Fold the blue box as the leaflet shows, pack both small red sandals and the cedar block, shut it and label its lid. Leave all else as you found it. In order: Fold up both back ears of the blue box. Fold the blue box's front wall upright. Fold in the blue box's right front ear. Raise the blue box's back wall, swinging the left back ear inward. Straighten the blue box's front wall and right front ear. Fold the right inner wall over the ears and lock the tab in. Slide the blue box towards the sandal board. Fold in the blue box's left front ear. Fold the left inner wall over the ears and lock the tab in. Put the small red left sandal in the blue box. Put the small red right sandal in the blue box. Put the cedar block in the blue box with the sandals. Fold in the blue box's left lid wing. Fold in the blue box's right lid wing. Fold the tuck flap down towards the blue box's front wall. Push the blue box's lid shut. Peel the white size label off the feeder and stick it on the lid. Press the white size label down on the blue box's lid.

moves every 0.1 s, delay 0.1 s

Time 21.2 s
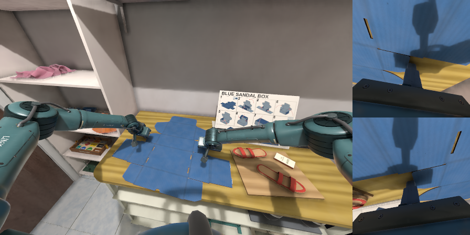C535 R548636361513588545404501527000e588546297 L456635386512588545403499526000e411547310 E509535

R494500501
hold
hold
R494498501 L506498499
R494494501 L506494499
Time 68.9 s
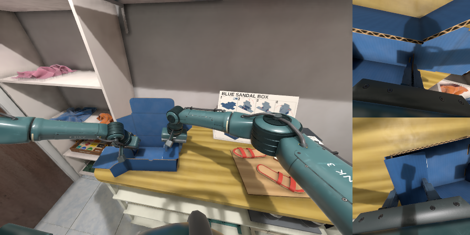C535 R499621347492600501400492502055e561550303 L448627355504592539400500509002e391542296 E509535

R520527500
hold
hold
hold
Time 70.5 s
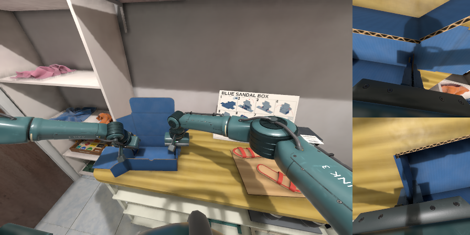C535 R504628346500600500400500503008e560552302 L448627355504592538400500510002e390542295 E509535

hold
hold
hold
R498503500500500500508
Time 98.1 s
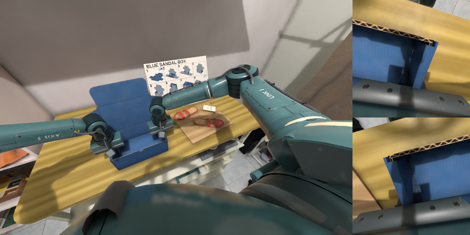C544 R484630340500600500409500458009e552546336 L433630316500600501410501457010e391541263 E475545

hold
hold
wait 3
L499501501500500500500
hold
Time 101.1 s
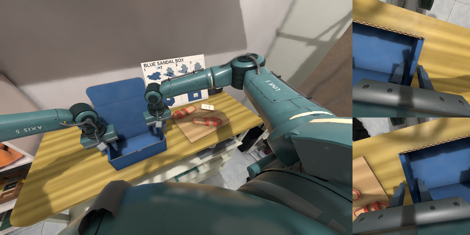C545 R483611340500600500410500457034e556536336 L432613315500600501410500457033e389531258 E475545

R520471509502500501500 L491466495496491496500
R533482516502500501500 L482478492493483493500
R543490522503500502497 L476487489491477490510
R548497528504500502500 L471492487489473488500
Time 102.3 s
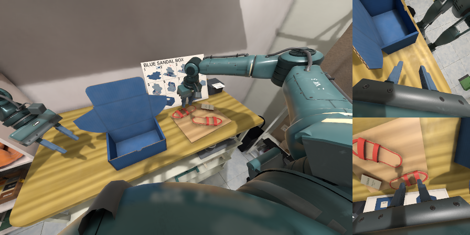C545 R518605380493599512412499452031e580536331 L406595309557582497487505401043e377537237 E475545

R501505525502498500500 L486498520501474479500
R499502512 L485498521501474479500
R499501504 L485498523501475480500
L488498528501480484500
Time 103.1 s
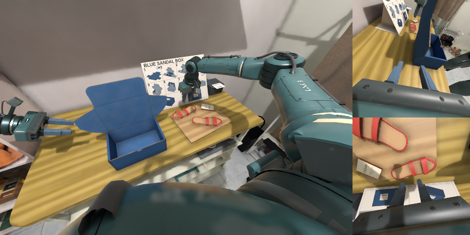C545 R518607389492599514414500449031e577538332 L397594330579550536543498410043e380549243 E475545

hold
hold
R500500500
R500501500
R499507499502498502500
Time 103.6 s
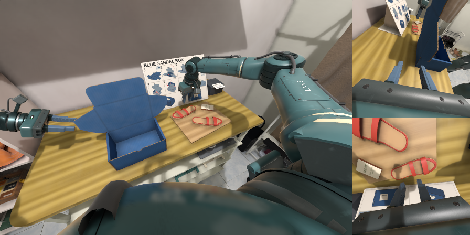C545 R518607389492599514414500449031e577538332 L397594333579550536543498410043e380549244 E475545

R497515498505496504500
R496526497508494505500
R495533496509493505500
R496533496507495504500e505511498
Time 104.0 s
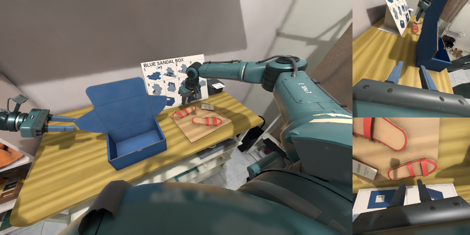C545 R517615388486597521417500444031e581543331 L397594333579550536543498410043e380549244 E475545

R498528498504498503500
R499519499
R500511500500500500479 L500500500
hold
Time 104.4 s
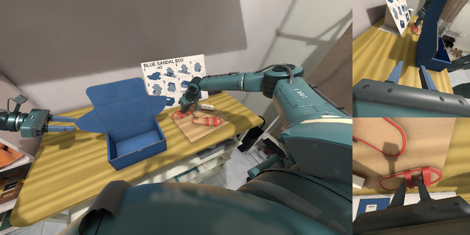C545 R516626387482595525419500442031e581546331 L397594333579550536543498410043e380549244 E475545

R500501500
hold
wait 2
R500500500500500500495
R500496500
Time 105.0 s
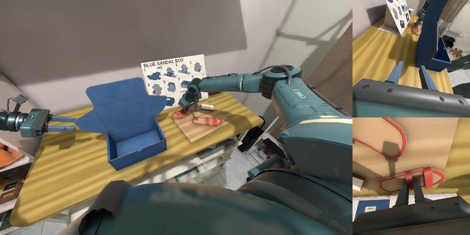C545 R516626387482595525419500442014e581546331 L397594333579550536543498410043e380549244 E475545

R501491500
R500481500
R500474500
R499476500
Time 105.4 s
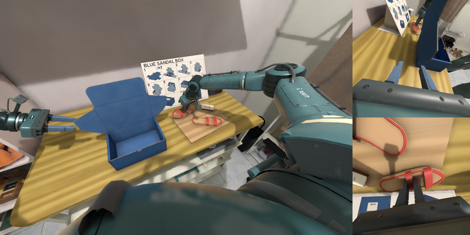C545 R516619387482595525419500442014e582543330 L397594333579550536543498410043e380549244 E475545

R500483500
R500492500
hold
hold
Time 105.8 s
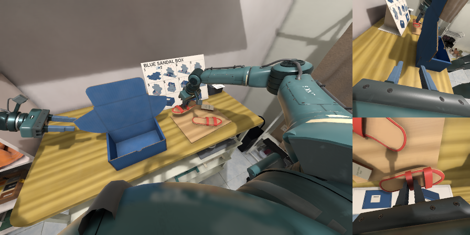C545 R516615387482595525419500442014e583542330 L397594333579550536543498410043e380549244 E475545

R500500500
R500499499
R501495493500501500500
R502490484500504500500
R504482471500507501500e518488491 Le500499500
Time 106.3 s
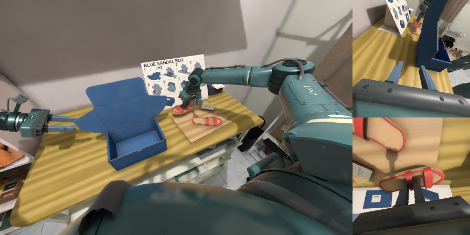C545 R516613384483595526418500443014e585541329 L397594333579550536543498410043e380549244 E475545

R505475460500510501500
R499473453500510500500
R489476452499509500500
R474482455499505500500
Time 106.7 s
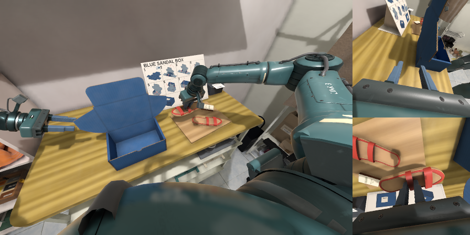C545 R516603366486595528411500455014e592536325 L397594333579550536543498410043e380549244 E475545

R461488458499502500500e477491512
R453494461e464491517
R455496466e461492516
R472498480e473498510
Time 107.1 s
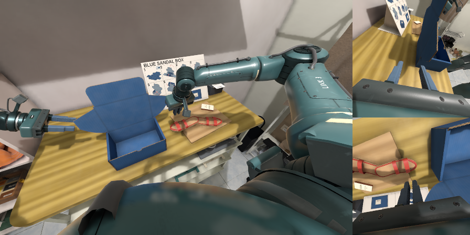C545 R499599350487595528410500457008e580532331 L397594333579550536543498410043e380548244 E475545

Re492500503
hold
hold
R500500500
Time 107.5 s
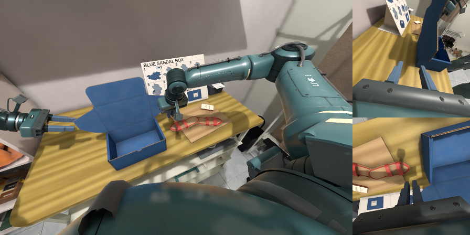C545 R496599348487595528410500457008e577532332 L397594333579550536543498410043e380548244 E475545

R501500500500500500523
R506502503
R513504508
R524509514
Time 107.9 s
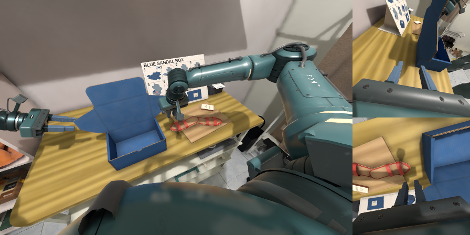C545 R499599350487595528410500457026e580533331 L397594333579550536543498410043e380548244 E475545

R533515519
R535523521
R531528520
R523525514
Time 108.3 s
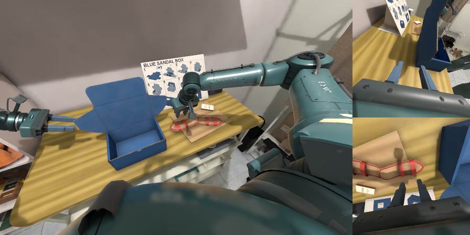C545 R512608358486595527410500457031e590537327 L397594333579550536543498410043e380548244 E475545

R515518509
R507510504e503500498
hold
hold
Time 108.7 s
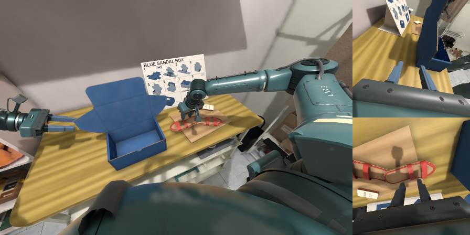C545 R516613360486595528410500457031e592538325 L397594333579550536543498410043e380548244 E475545

hold
R499505501
R499512502500498500500
R499521502
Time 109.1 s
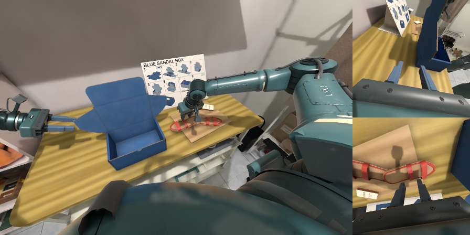C545 R516615360486595527410500456031e592539326 L397594333579550536543498410043e380548244 E475545

R499525502500498500500
R499522502
R499514502
R500507500
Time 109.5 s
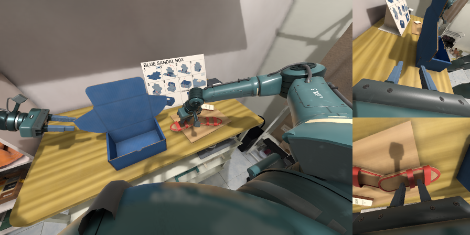C545 R515624361486595527411500454031e590543327 L397594333579550536543498410043e380548244 E475545

R500503500500500500476
hold
R500500500
hold
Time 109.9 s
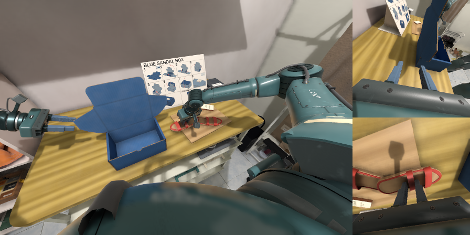C545 R515624361486595527411500454014e589543327 L397594333579550536543498410043e380548244 E475545

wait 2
R500498500
R500493500
R500486500
R500477500
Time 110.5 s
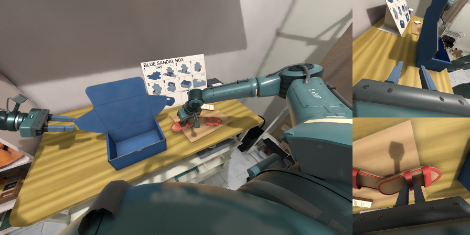C545 R515623361486595527411500454013e590542327 L397594333579550536543498410043e380548244 E475545

R500472500
R499476500e503489498
R500484500e501492499
R500493500e499495500
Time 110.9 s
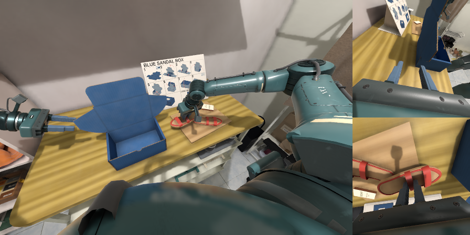C545 R515613361486595527411500454013e592539326 L397594333579550536543498410043e380549244 E475545

hold
hold
R500499500
R500498500
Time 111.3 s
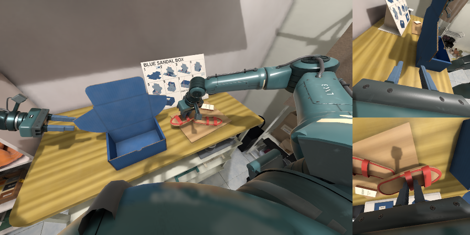C545 R515612361486595527411500454013e592538326 L397593333579550536543498410043e380548244 E475545

R500492498501502500500
R498484496501504500500
R492474491500506500500
R484470485499507500500
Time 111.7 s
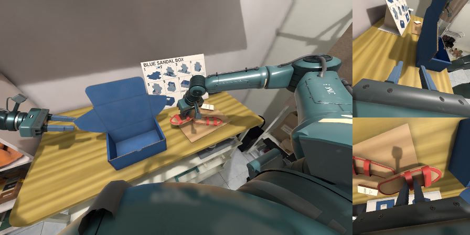C545 R515607360487595528409500458013e592536326 L397593333579550536543498410043e380548244 E475545

R471475478500505500500
R459484474500503500500
R451492472e455491518
R449497473e450491516
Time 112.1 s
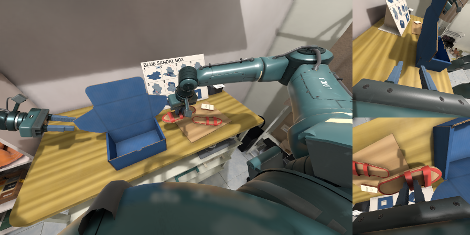C545 R501598351489595529407500464013e578532331 L397593333579550536543498410043e380548244 E475545

R447499474
R447501474
R447501474
R448502475e446501502
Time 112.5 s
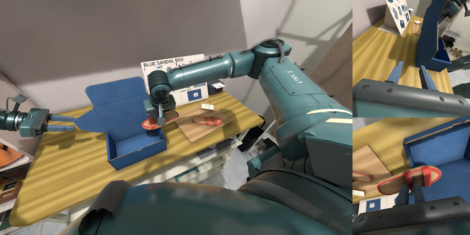C545 R480598340490595529407501464013e555531336 L397593333579550536543498410043e380548244 E475545

R451506478e449502498
R456514482e453507495
R468527490e465516495
R478536499e476522496
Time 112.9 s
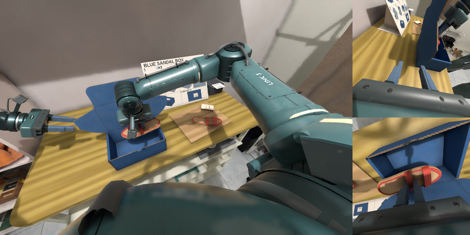C545 R460602331490595529407501464013e535535334 L397594333579550536543498410043e380548244 E475545

R487541507e485524498
R491540511e490524497
R495534510e495519498
R497528507
